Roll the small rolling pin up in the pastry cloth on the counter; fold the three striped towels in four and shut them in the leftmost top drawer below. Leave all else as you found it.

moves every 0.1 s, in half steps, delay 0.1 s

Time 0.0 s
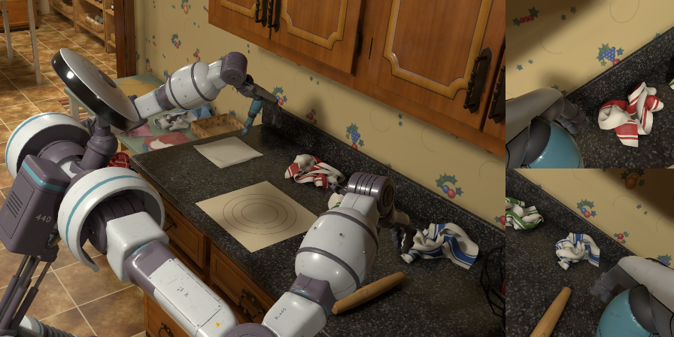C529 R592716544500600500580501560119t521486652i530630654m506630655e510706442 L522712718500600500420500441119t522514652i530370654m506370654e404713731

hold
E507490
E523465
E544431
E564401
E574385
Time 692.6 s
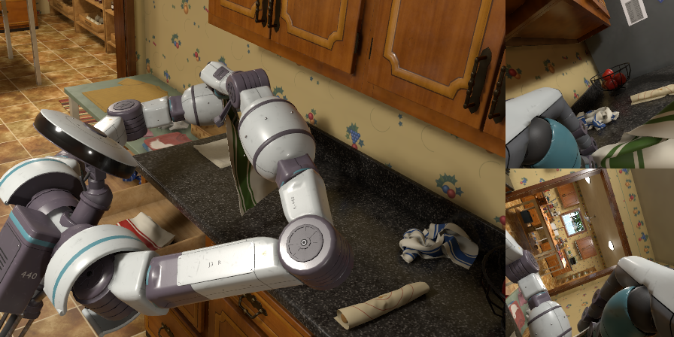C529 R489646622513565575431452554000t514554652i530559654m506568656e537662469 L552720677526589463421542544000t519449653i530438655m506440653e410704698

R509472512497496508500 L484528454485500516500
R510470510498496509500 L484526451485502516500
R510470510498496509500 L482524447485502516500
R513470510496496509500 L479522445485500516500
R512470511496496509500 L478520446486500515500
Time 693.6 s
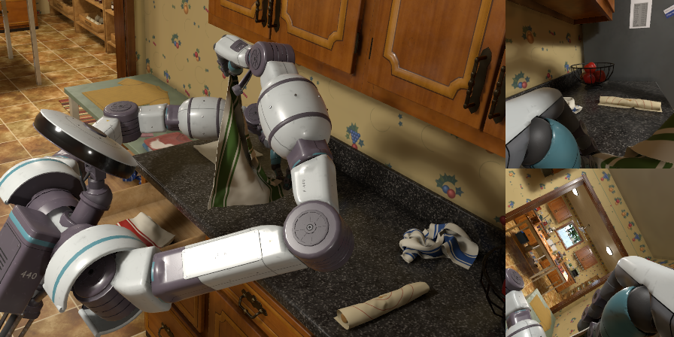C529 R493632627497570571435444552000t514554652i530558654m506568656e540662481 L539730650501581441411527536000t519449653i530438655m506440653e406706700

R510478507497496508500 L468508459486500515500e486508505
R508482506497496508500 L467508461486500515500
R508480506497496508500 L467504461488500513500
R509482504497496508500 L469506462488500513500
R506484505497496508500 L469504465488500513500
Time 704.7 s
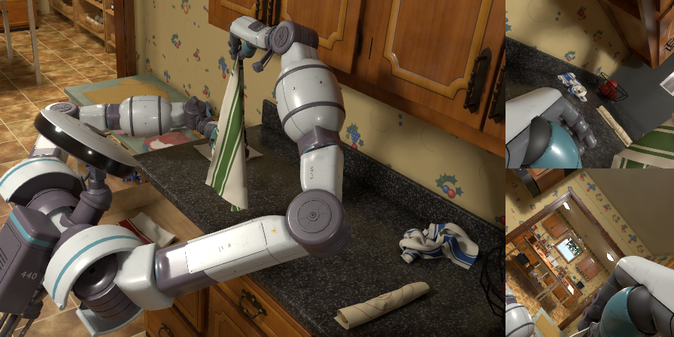C529 R498622630481573565439439550000t514554652i530558653m506568656e541663493 L494719671502531405400500498037t521471653i530414654m505414654e355712704

hold
hold
hold
hold
hold
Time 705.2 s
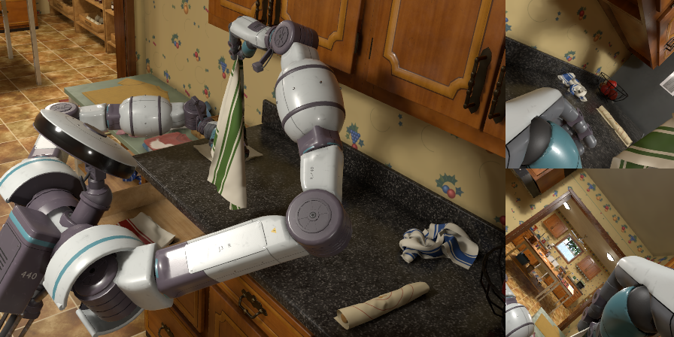C529 R498622630481573565439439550000t514554652i530558653m506568656e541663493 L494719671502531405400500498037t521471653i530414654m505414654e355712704

hold
hold
hold
hold
hold
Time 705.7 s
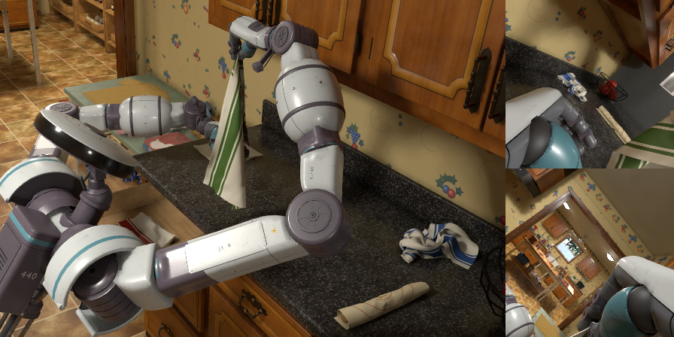C529 R498622630481573565439439550000t514554652i530558653m506568656e541663493 L494719671502531405400500498037t521471653i530414654m505414654e355712704

hold
hold
hold
hold
hold
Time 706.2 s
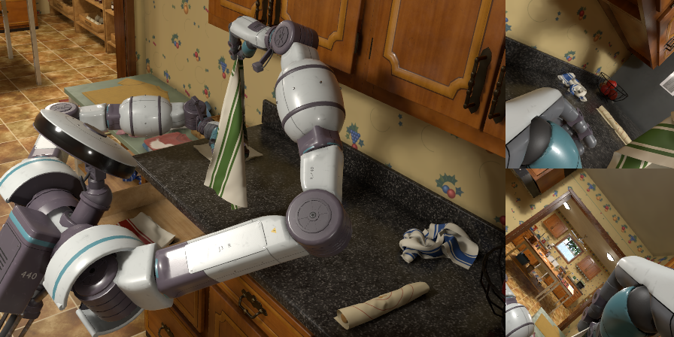C529 R498622630481573565439439550000t514554652i530558653m506568656e541663493 L494719671502531405400500498037t521471653i530414654m505414654e355712704

hold
hold
hold
hold
hold
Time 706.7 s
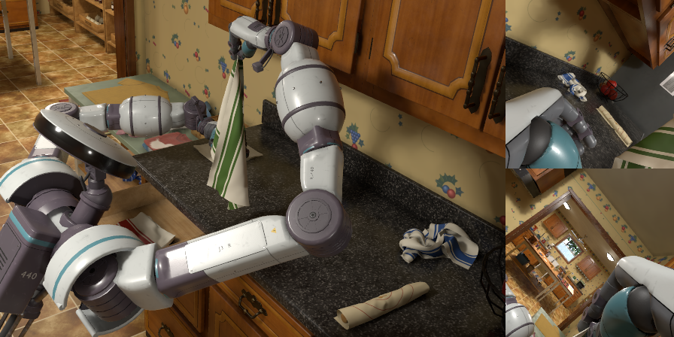C529 R498622630481573565439439550000t514554652i530558653m506568656e541663493 L494719671502531405400500498037t521471653i530414654m505414654e355712704

hold
hold
hold
hold
hold
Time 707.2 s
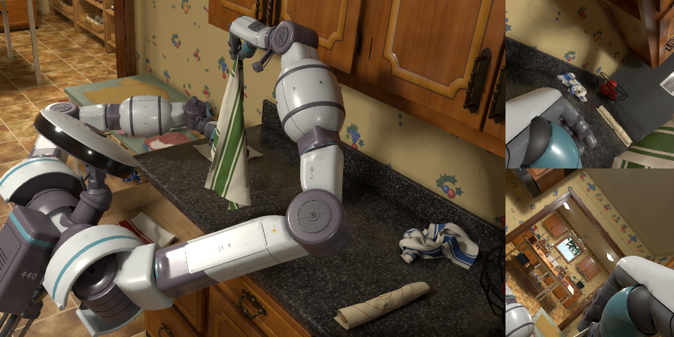C529 R498622630481573565439439550000t514554652i530558653m506568656e541663493 L494719671502531405400500498037t521471653i530414654m505414654e355712704

hold
hold
hold
hold
hold
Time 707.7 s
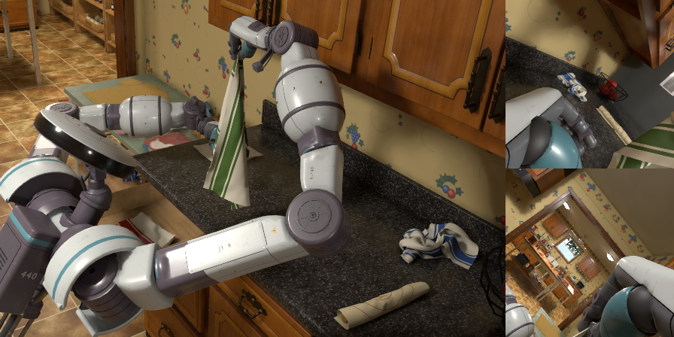C529 R498622630481573565439439550000t514554652i530558653m506568656e541663493 L494719671502531405400500498037t521471653i530414654m505414654e355712704

hold
hold
hold
hold
hold
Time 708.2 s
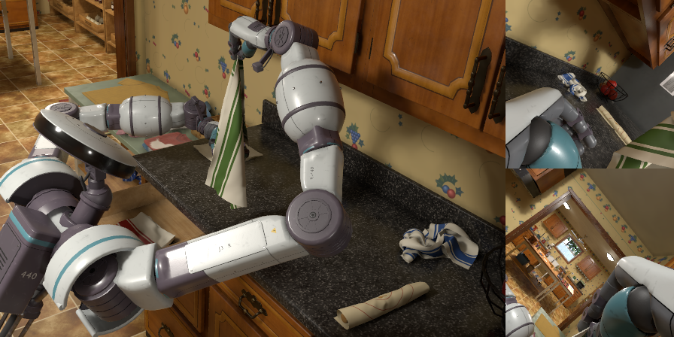C529 R498622630481573565439439550000t514554652i530558653m506568656e541663493 L494719671502531405400500498037t521471653i530414654m505414654e355712704

hold
hold
hold
hold
hold
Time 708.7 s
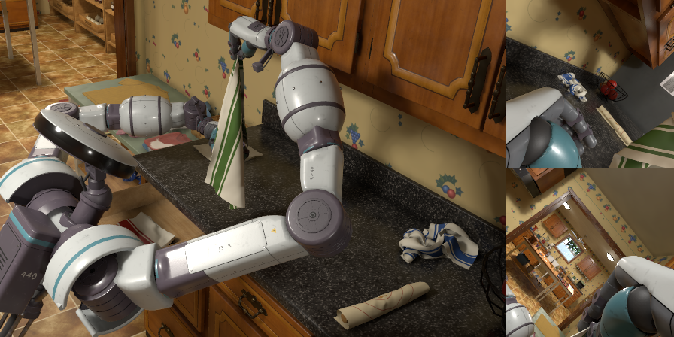C529 R498622630481573565439439550000t514554652i530558653m506568656e541663493 L494719671502531405400500498037t521471653i530414654m505414654e355712704

hold
hold
hold
hold
hold
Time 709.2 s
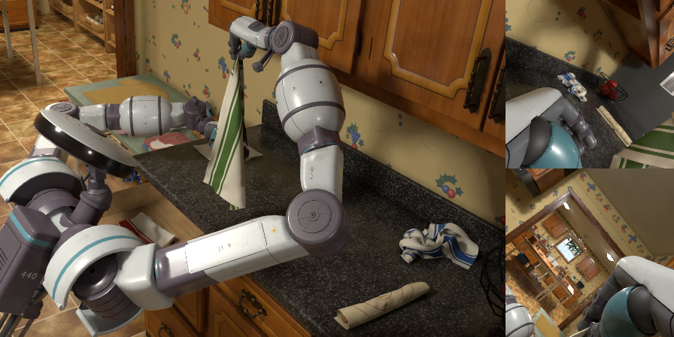C529 R498622630481573565439439550000t514554652i530558653m506568656e541663493 L494719671502531405400500498037t521471653i530414654m505414654e355712704

hold
hold
hold
hold
hold
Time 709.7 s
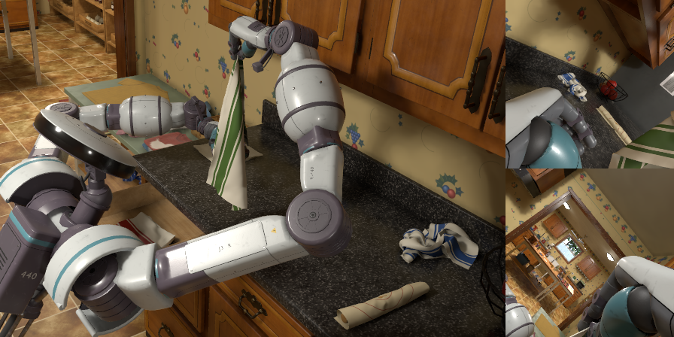C529 R498622630481573565439439550000t514554652i530558653m506568656e541663493 L494719671502531405400500498037t521471653i530414654m505414654e355712704

hold
hold
hold
hold
hold
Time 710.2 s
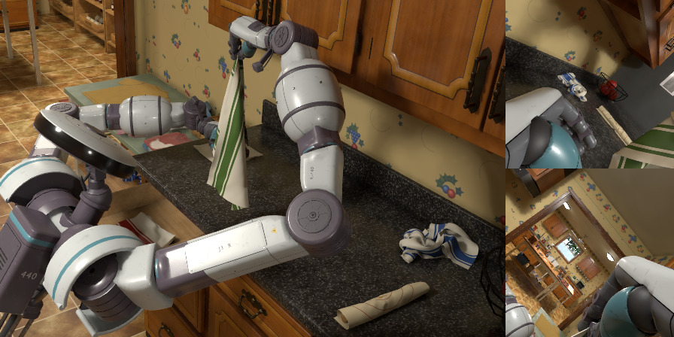C529 R498622630481573565439439550000t514554652i530558653m506568656e541663493 L494719671502531405400500498037t521471653i530414654m505414654e355712704

hold
hold
hold
hold
hold
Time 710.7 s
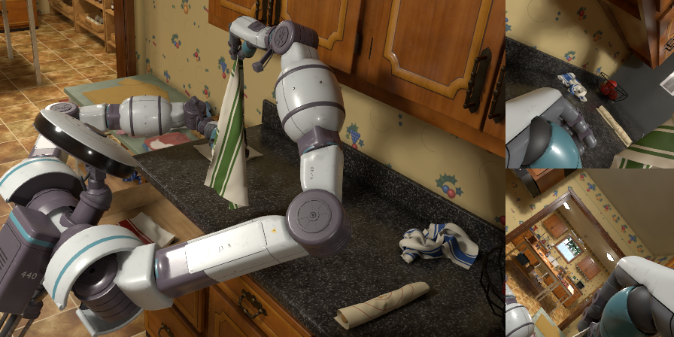C529 R498622630481573565439439550000t514554652i530558653m506568656e541663493 L494719671502531405400500498037t521471653i530414654m505414654e355712704

hold
hold
hold
hold
hold
